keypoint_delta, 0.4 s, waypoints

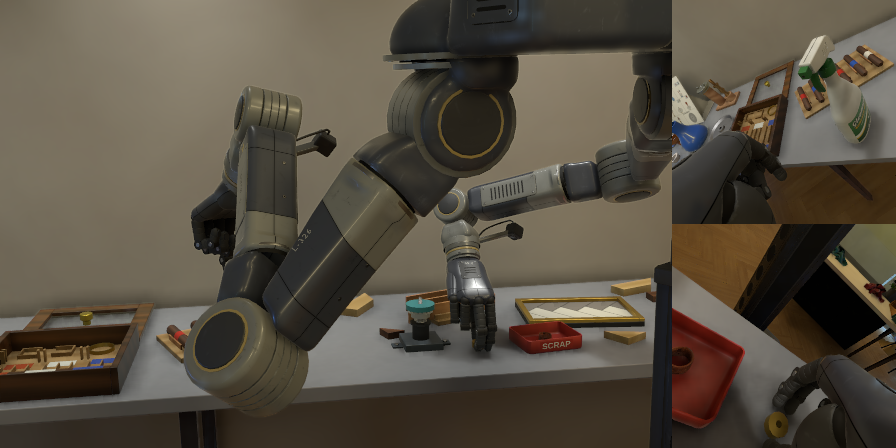R 233 469 1297, 0 100 0, 6 0 -100, 31, tips 15 24 124, 24 70 126, 7 70 125, -10 40 66, -21 39 60. L -137 262 1019, 0 100 0, 60 0 -80, 31, tips 15 -15 124, 15 -78 125, 7 -44 74, -10 -40 66, -21 -39 60. Base. Camera 487, -1 20 98, 100 3 0

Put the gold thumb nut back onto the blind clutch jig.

R500503500500500492498501509t500505500i500494500m500495500r500500500l500500500 L500500500503500496498500503t500501500i500500500m500500500r500500500l500500500 B500500500
